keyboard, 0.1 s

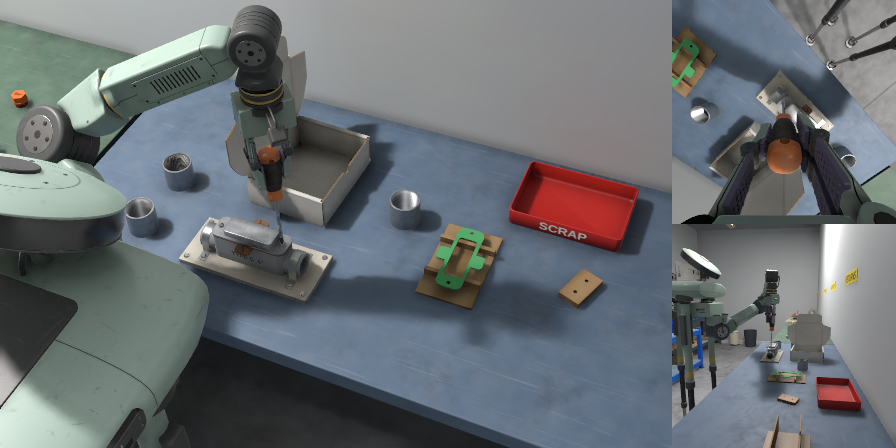R -148 1008 1080, 0 100 0, -95 0 -33, 31. Base. Camera 1249, -3 72 69, 100 5 0

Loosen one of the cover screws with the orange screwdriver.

> e12 x31
